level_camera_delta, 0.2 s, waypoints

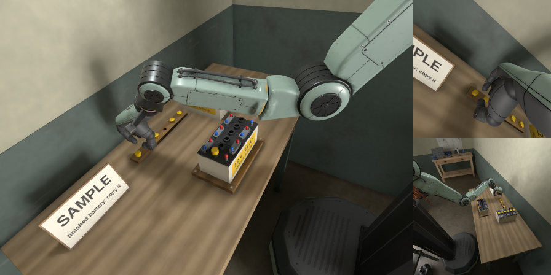R -240 473 467, 1 100 0, -86 1 51, 13, tips 22 34 129, 23 79 130, 8 53 89, -13 49 80. Base. Camera 539, -6 70 71, 100 9 0

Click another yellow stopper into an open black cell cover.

R476517510500500501501t500500500i500500500m500500500r500500500 B500500500
